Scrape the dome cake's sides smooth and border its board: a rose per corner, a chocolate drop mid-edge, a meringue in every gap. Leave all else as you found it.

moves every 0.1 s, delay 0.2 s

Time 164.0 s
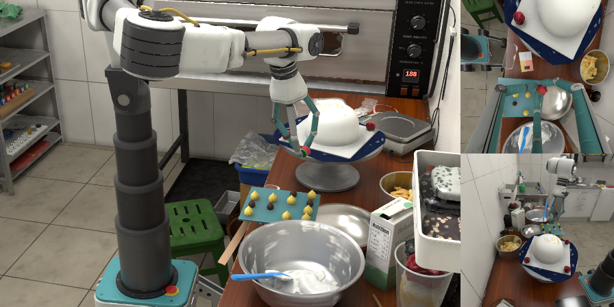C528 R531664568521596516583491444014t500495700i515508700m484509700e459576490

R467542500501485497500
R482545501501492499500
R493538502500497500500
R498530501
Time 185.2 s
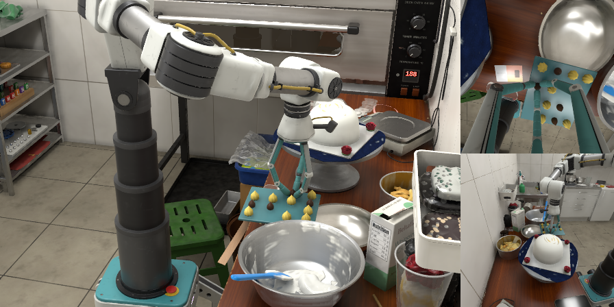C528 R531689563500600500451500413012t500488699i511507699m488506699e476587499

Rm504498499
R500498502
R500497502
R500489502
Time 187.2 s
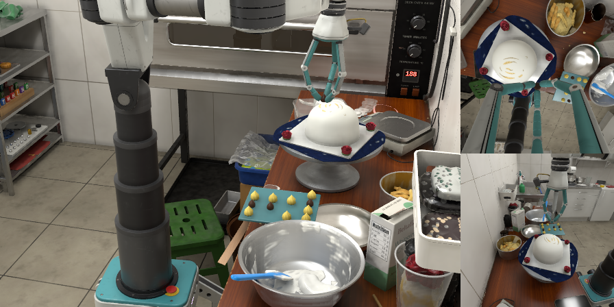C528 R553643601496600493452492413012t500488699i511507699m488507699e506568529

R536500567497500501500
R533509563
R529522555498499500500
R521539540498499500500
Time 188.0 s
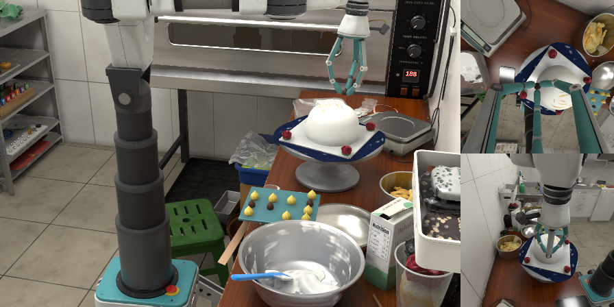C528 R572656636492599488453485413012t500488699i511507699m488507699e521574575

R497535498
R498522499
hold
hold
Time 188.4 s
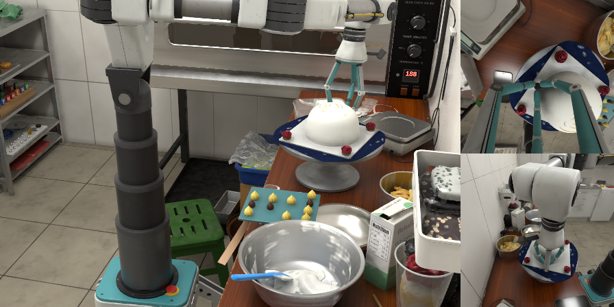C528 R572671635493599488453486413012t500488699i511507699m488507699e521583576

R499500501
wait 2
Rt500501500i498498499m502499499
Rt500499500i500500501m500500501
Ri501501500m499501500
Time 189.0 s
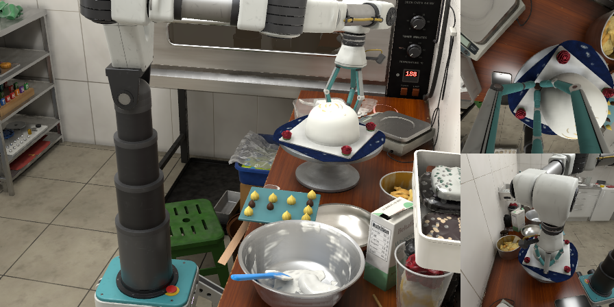C528 R572673635493599488453486413012t500488699i511507699m488507699e521584575

Rt500499500i501501500m498501500
Rt500498500i502501499
hold
Rt500498500
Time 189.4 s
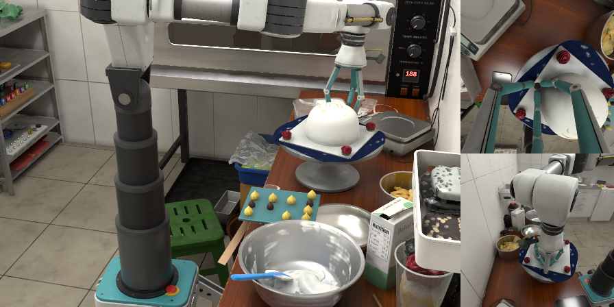C528 R572673635493599488453486413015t500487699i512507700m487507700e521584576

hold
R499492501t500499500
R500479502t500499500
R500461503
R500446503
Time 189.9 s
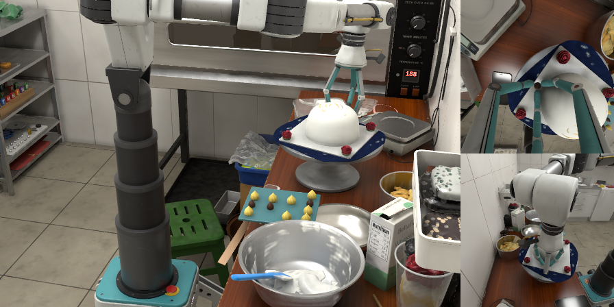C528 R572673635493599488453486413019t500484699i514508699m486508700e521584576

R496437498500501499500
R491434490500502499500
R483441476501504499500
R474454463501505499500
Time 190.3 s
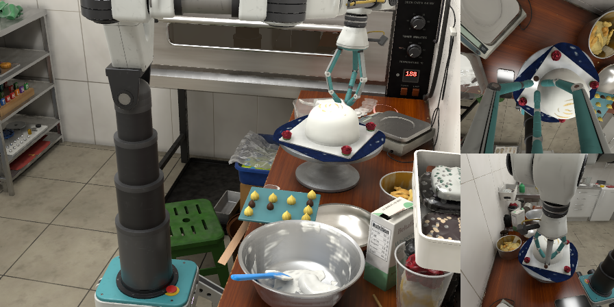C528 R572658635494599488453486413019t500484699i514508699m486508700e521576574

R467472452501506499500e485481437
R462488446502507499500
R461500443502507499500
R461508443502507499500
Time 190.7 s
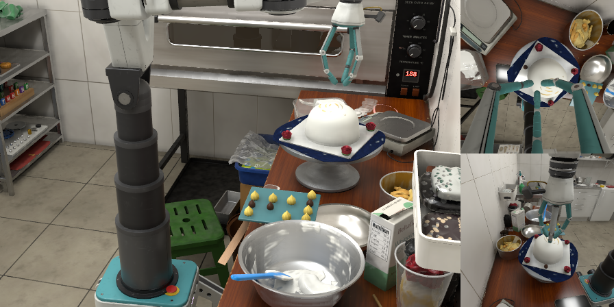C528 R565642625495599489448489415019t500484699i514508699m486508700e519567558

R461512443501507499500
R461513443501507499500
R461514443502507499500
R461513443502507499500
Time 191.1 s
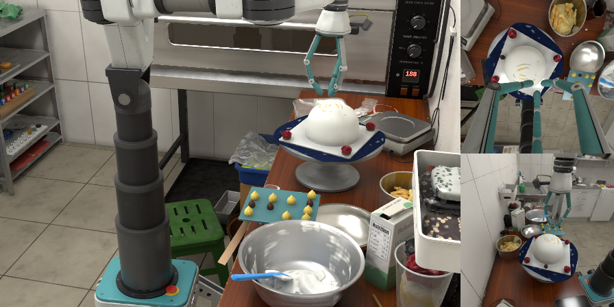C528 R553643606497600492442492419019t500484699i514508699m486508700e510567535

R461514443502507499500
R461513443502507499500
R461513443502506500500
R461513443501506499500e439507453
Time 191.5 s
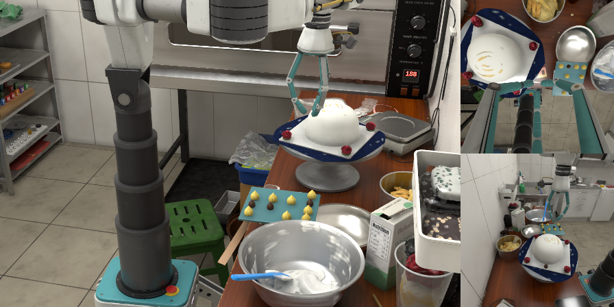C528 R541648586498600495435495424019t500484699i514508699m486508700e496570515

R461516444501506499500e436507458
R462521446501507499500e434507462
R466530451502506499500
R470541457502505500500
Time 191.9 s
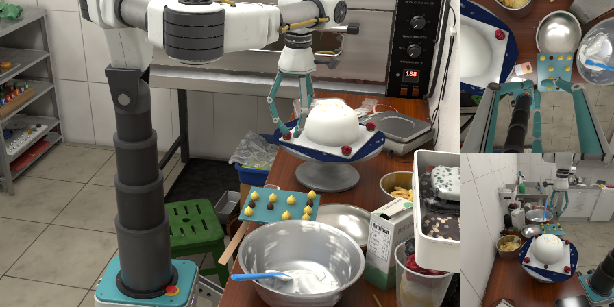C528 R529653567499600497430498429019t500484699i514508699m486508700e476573499

R477549467501504500500
R484553477
R490550487500502500500
R495543495
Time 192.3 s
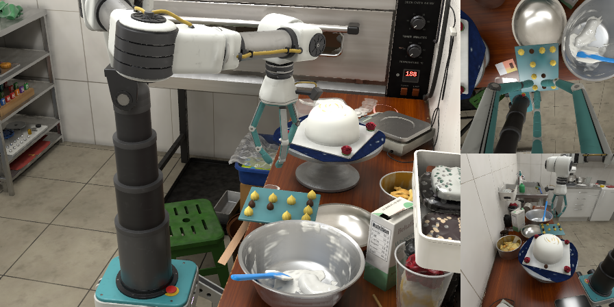C528 R519665552500600500425500433019t500484699i514508699m486508700e458577490

R497531499
R498517501
hold
R499501501
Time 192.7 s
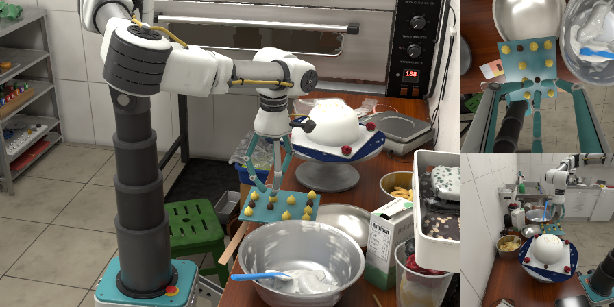C528 R517681548499600500424500435019t500484699i514508699m486508700e456582489

hold
hold
R500504501t500498500i502501500m498501500
R500510502
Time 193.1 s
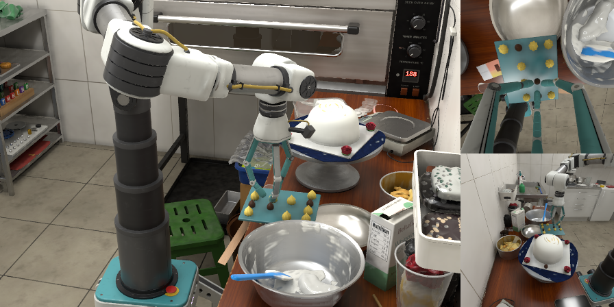C528 R517683548500600500424500435019t500484699i514508699m486508700e456583489

R500515502
R499515501
R499513501
R499509501
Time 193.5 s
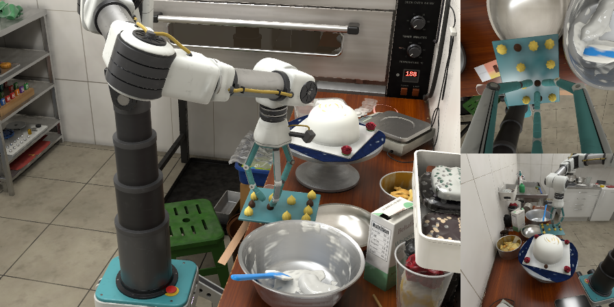C528 R517686548500600500424500435023t500482699i516509699m484509700e457584490

hold
hold
hold
hold
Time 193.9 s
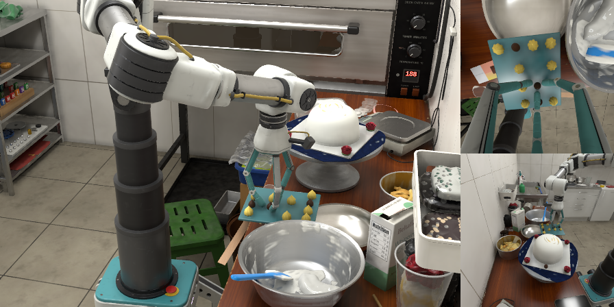C528 R517689548500600500424500435023t500482699i516509699m484509700e458585490

Rt500505500i497498500m505498500
hold
Rt500505500i497498500m505497500
Rt500505500i496498500m504497500
Rt500505500m505497500
Rt500501500i499500500m502498499
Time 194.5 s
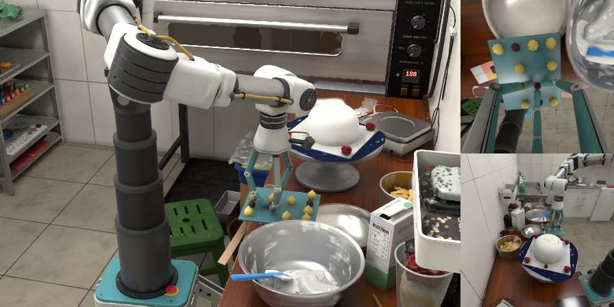C528 R517689548500600500424500435015t500487699i513507699m489507700e458585490

Rt500503498i496498498m505496497
Ri496497498
Rm504497498
Ri496498499m504498499
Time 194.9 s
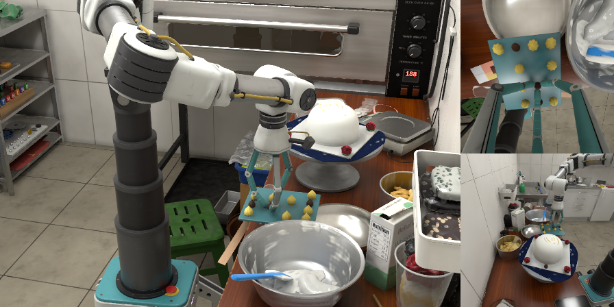C528 R517689548500600500424500435013t500488700i513507700m490506700e458585490

hold
hold
R499498501
R499497501
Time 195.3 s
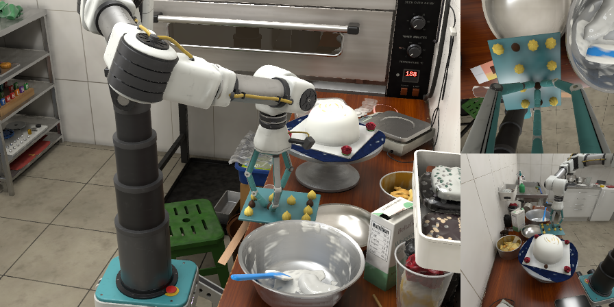C528 R517689548500600500424500435012t500488699i512507699m490506700e458585490

R499490502e497493498
R499479502
R501468510
R505460522500501500500
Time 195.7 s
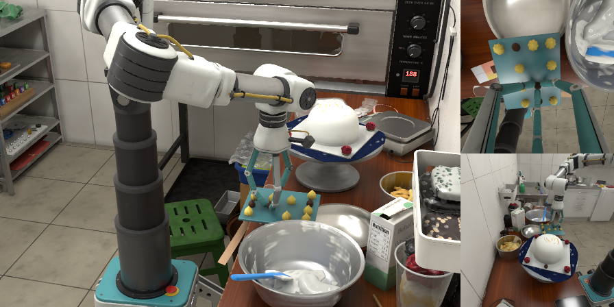C528 R517688548500600500424500435012t500488699i512507699m490506700e458585490

R510460538500502500500
R514467552500504500500
R516474562500504500500
R517478566500505500500e555497530
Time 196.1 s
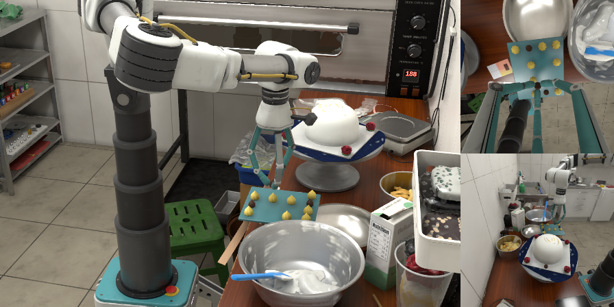C528 R519676555500600500423500436012t500488699i512507699m490506700e460581491

R518478567500505500500e555495533
R518479567500505500500e554495537
R517479568500505500500e552494540
R517479567500505500500
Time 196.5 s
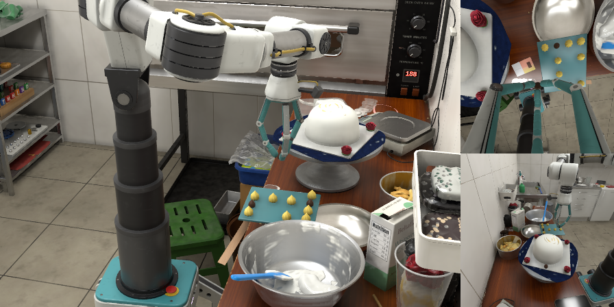C528 R525669577500600500420500440012t500488699i512507699m490506700e478580500

R517479567500505499500
R517479567500505499500
R518481567500504499500
R518484568501504500500
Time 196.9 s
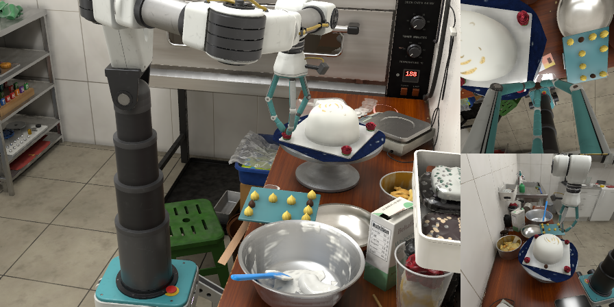C528 R530662598500600500417500445012t500488699i512507699m490506700e496578515

R518495562501504500500
R517511553501504500500
R515526538500503499500
R512535523500502499500
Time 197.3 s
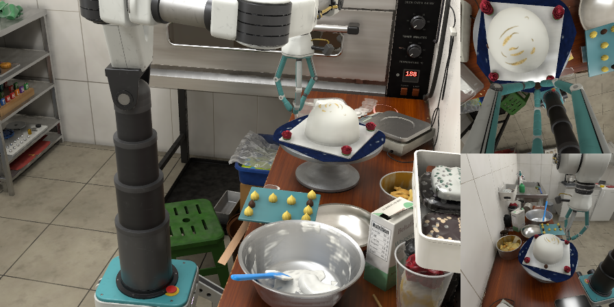C528 R537659620500600500414500449012t500488699i512507699m490506700e509577533

R508536510
R504530503
R502520500
hold
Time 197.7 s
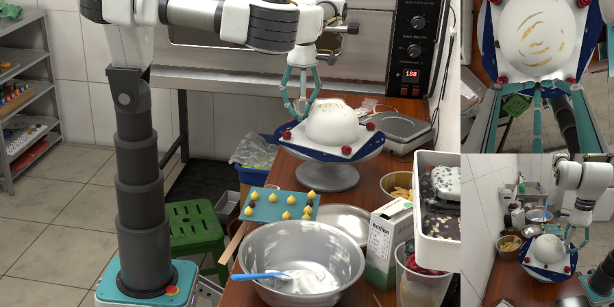C528 R541669627500600500413500451012t500488699i512507699m490506700e514583544

hold
hold
R499500501
hold
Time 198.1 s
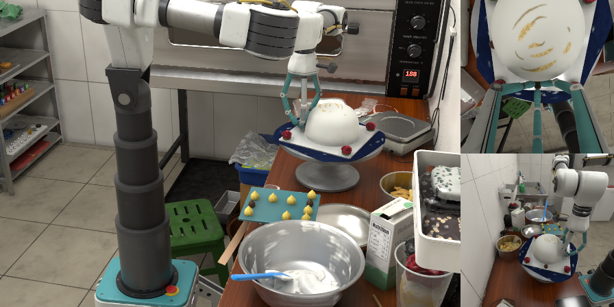C528 R541673627500600500413500451012t500488699i512507699m490506700e514586544

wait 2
Rt500501500i498499499m502498499
Rt500501500i500500501m500500501
Rt500499500i501501500m499501500
Rt500498500i502501500m499501500
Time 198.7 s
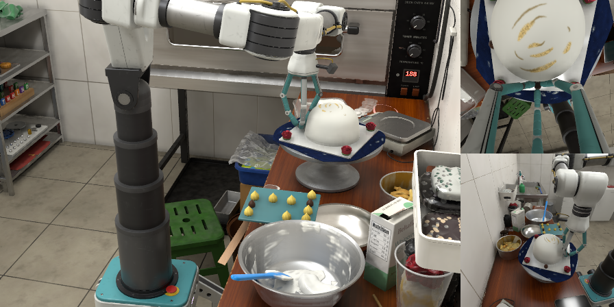C528 R541673627500600500413500451013t500488699i513507699m490506700e514586544

Rm498501499
hold
Rt500499500m497501500
Rt500498500
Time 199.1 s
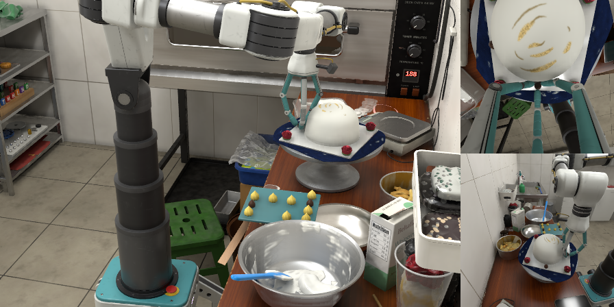C528 R541673627500600500413500451017t500486699i514508700m488508700e514586544

R498492501e500492498
R497480502e500487497
R496463500500501500500
R494448496500502500500
R494442485500505500500
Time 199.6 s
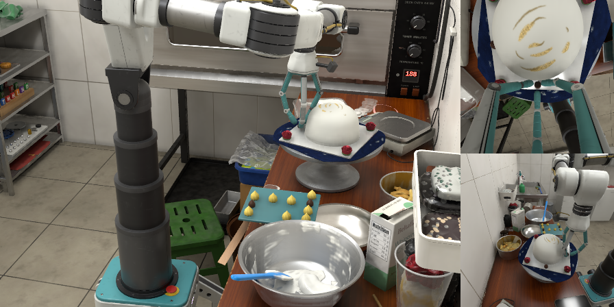C528 R541671627501600500413501451020t500484699i515508700m486508700e514584544

R494445471500508501500
R495458456499512501500
R496475444500515501500
R497491437500517500500
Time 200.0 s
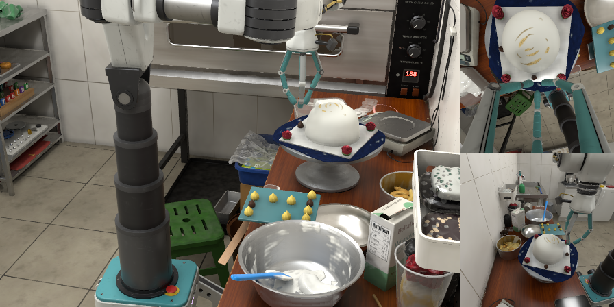C528 R540655623501600500411501455020t500484699i515508700m486508700e512575538

R498504434500517500500
R499511434499517500500
R500515435499517501500e461504456
R500517435499517501500
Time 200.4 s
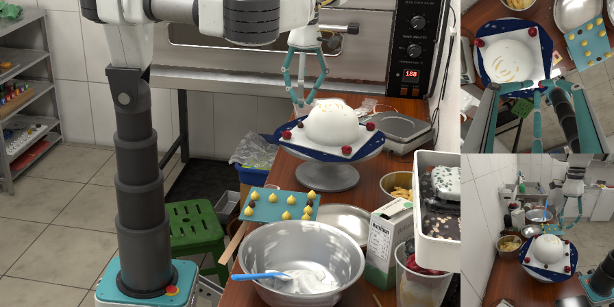C528 R539649603501600501404501471020t500484699i515508700m486508700e502573522

R500517435499516500500
R500517435499516500500
R500518436500516500500
R500524439500516500500
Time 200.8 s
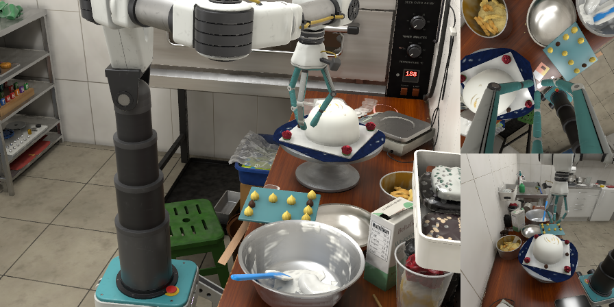C528 R539655581500600500400500490020t500484699i515508700m486508700e489575508

R499534444500515500500
R499543455499512500500
R499548469499508500500
R500547482e494515498
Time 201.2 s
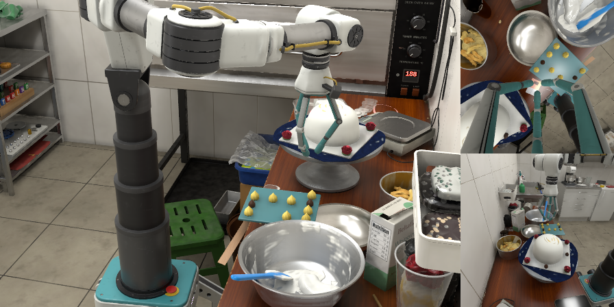C528 R540663560500600501400500508020t500484699i515508700m486508700e477578499

R499541492
R499530497499501499500
hold
hold
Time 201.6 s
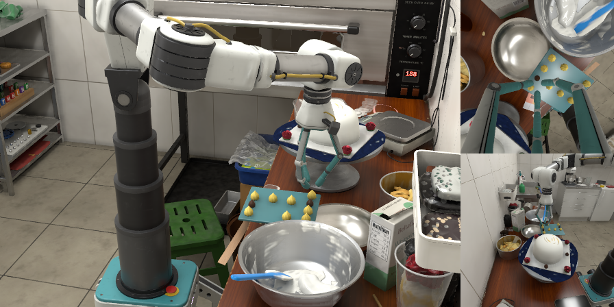C528 R540678552499600500401499515020t500484699i515508700m486508700e474583498

R499500502500500500500
R499499502
hold
R499500501t500498500i501501500m498501500
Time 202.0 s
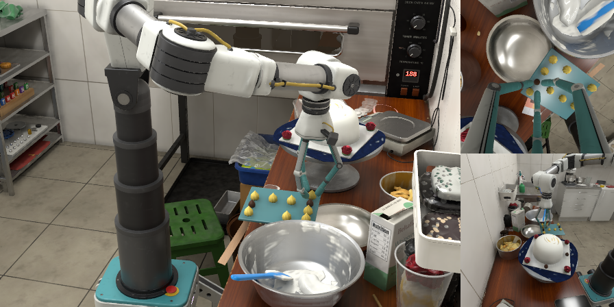C528 R540683551500600500401500516020t500484699i515508700m486508700e474585498

R499504501
R499509502
R499514502
R500515502
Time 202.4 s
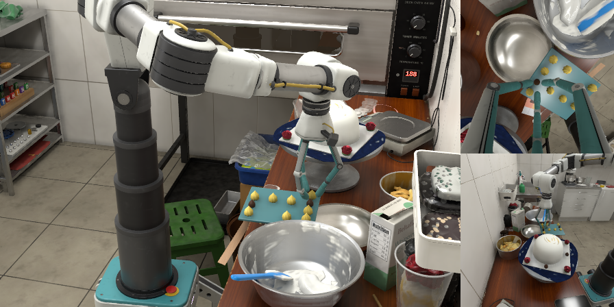C528 R540683551500600500401500516023t500482699i515509700m484509700e474585498

R500513501
R499508501
R499504501
hold
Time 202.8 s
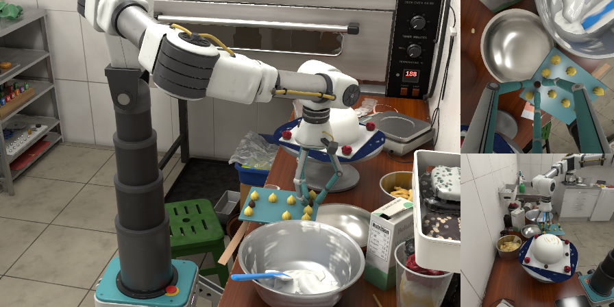C528 R540688552500600500401500516024t500482699i516509700m484509700e475587499

R499500501
hold
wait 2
Rt500505500i496497500m505497500
hold
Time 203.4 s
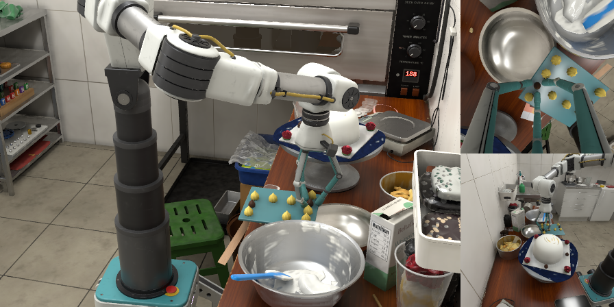C528 R540689552500600500401500516024t500482699i516509700m484509700e475588499

Rt500505500i496497500m505497500
Rt500505500i495498500m505497500
Rt500501500i495498500m505497500
Rt500503499i495497498m505497498
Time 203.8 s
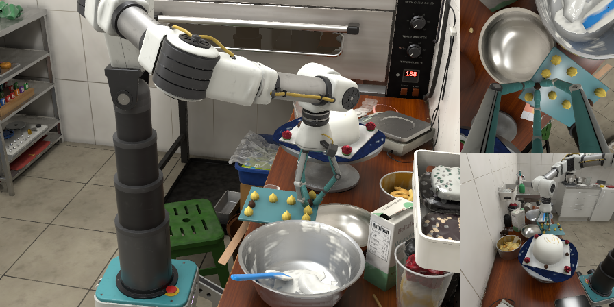C528 R540689552500600500401500516014t500487700i512507700m488507700e475588499

Rm505497497
hold
hold
hold
